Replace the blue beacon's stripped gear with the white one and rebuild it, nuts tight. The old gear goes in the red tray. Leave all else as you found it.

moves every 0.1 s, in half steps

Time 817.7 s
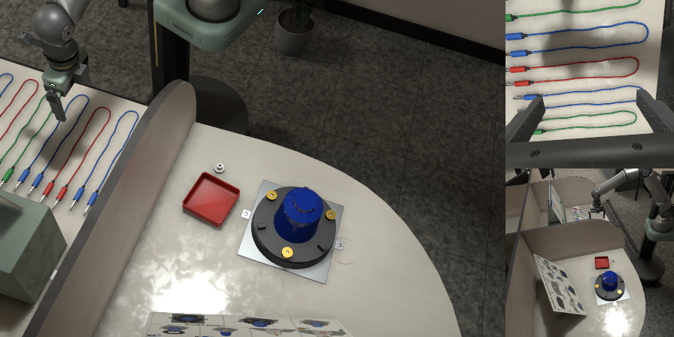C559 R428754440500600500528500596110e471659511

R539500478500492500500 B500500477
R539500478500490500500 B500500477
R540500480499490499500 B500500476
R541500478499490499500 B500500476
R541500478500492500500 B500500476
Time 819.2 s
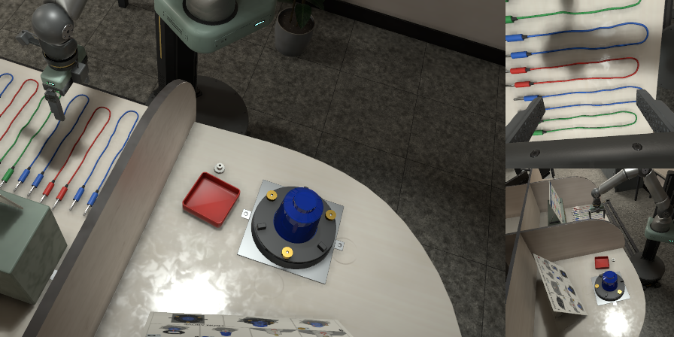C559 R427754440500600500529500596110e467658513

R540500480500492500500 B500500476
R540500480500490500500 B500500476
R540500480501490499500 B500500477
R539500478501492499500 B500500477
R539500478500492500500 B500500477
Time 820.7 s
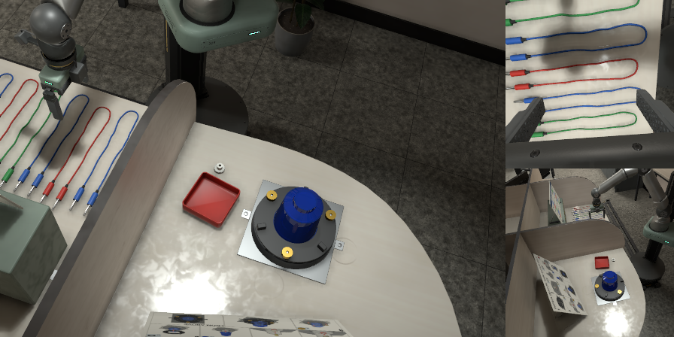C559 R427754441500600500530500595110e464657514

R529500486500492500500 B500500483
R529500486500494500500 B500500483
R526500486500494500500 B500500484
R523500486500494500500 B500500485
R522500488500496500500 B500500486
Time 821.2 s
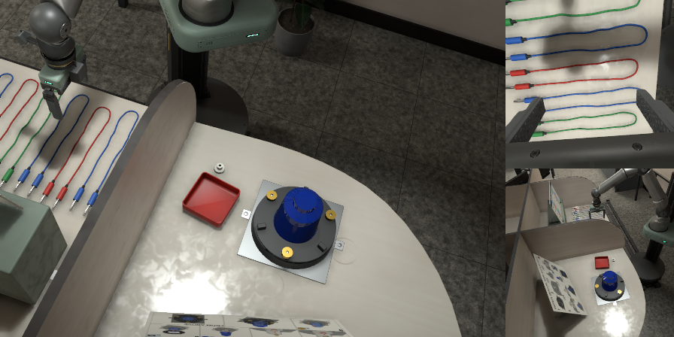C559 R426754441500600500530500596110e463657514

R522500488500496500500 B500500487
R522500488500494500500 B500500488
R521500489500494500500 B500500488
R519500491500496500500 B500500489
R517500491500496500500 B500500490
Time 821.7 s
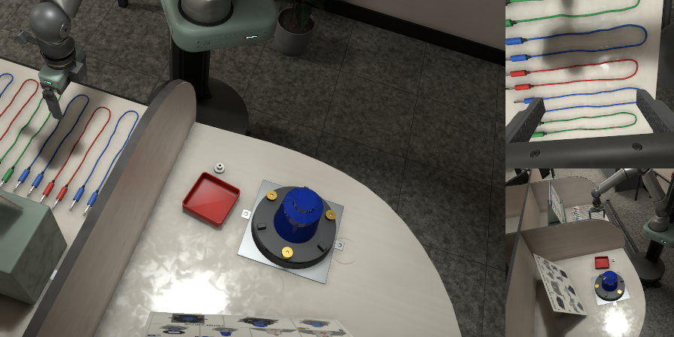C559 R426754441500600500530500595110e462657515

R514500491 B500500491
R514500491500498500500 B500500492
R512500492500496500500 B500500493
R511500494 B500500493
R508500497500498500500 B500500494
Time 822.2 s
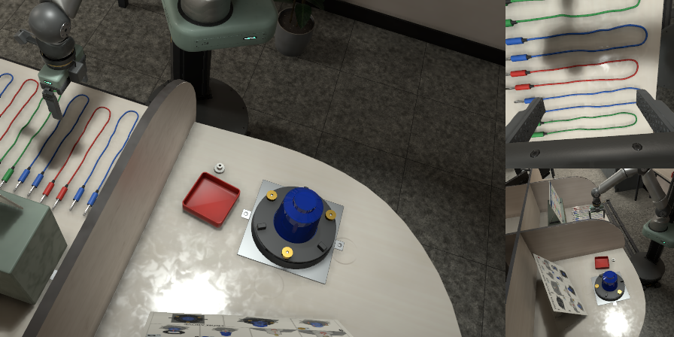C559 R426754441500600500530500595110e462657515

R508500497 B500500495
R507500495500498500500 B500500496
R506500497
B500500498
R501500499
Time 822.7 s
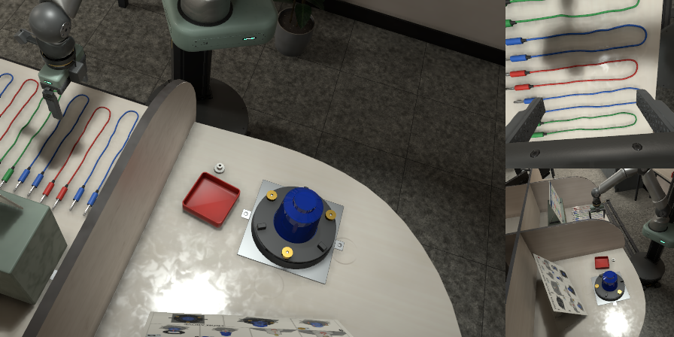C559 R426754441500600500530500595110e462657515

hold
hold
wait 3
R503500503503502500500
R504502504504502501500e511500491
R504502504506502500500e518498486
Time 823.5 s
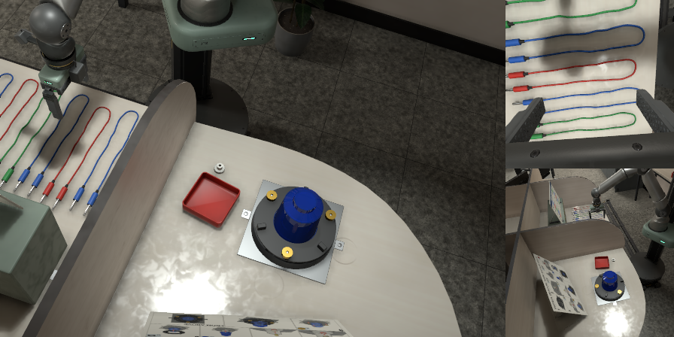C559 R427754442500600502531498595110e463657514

R506500505506504500500e519498485
R507498507507504501500e521498486
R510496507509504502500e525500485
R510492507509506502500e530500482
R512490508509506502500e534498480
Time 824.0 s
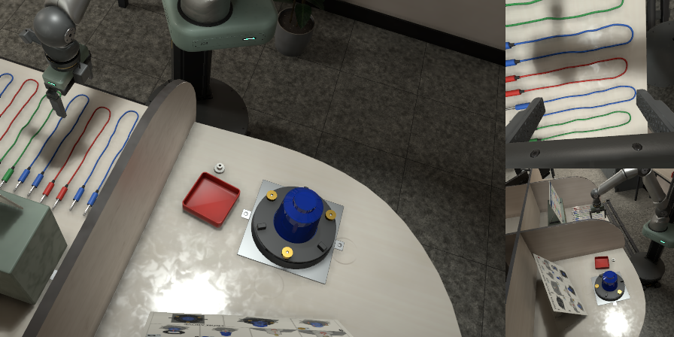C559 R429753443499600509535492593110e469656510

R512486508509506502500e536496481
R514480505509508502500e540498482
R517474505509508502500e545498484
R520468505507508504500e547496486
R520464505504508504500e549494491
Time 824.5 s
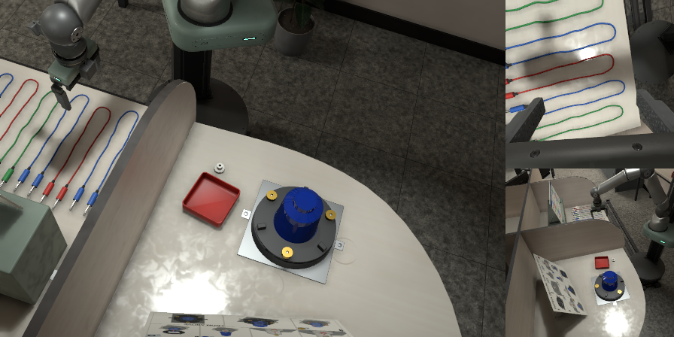C559 R433747445497599517542486590110e481655505

R523460502503508503500e551494495
R526456502503508503500e551494498
R527452500500508503500e551494500
R530448500497508503500e551494506
R530444500497506503500e550494507
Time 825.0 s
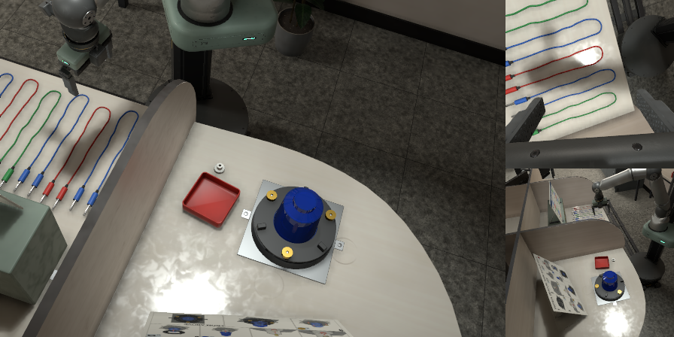C559 R441734445496598517550487586110e495653506

R533442500496506502500e547494510
R534442501494506500500e545494513
R533444503494506500500e542494516
R534444501493504499500e538494518
R533448503493504499500e535494518
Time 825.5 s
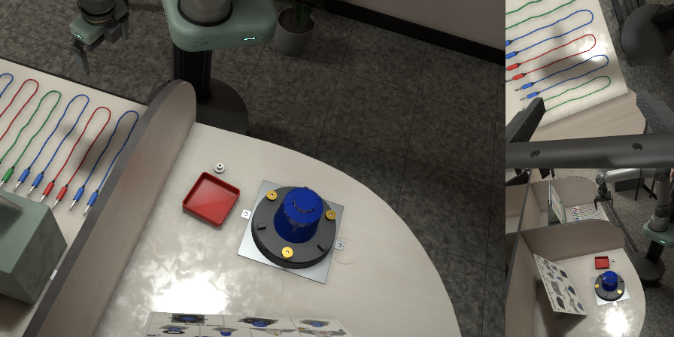C559 R450718446496599511554493584110e508651510

R531450504493504499500e531494520
R531454504493502496500e528494520
R527458506493502496500e524496519
R524462506494502497500e521496516
R522466506494502497500e516496515
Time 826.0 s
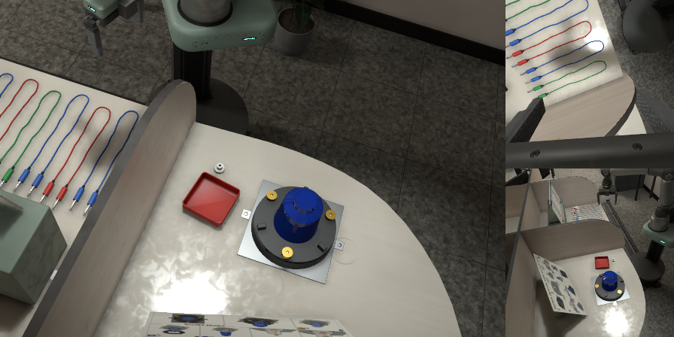C559 R458705447498600504556498583110e515650516

R517472505494500497500e512498514
R513480504496500499500e509498511
R509486502499500499500e507498507
R506492503499500499500e503498503
hold
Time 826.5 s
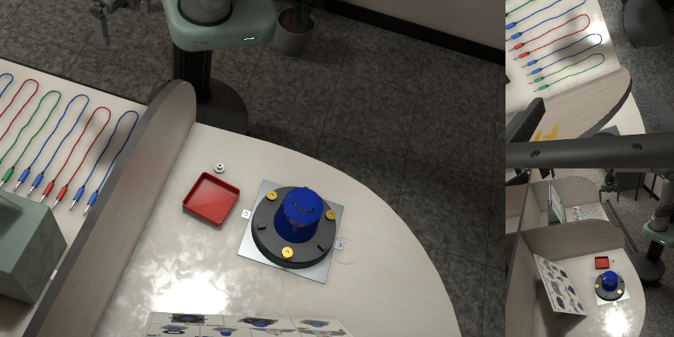C559 R461700448500600500556500583110e518649519

hold
hold
R537498495498508496460
R576496491495514493460e525496529
R597498488494516492460e536496535
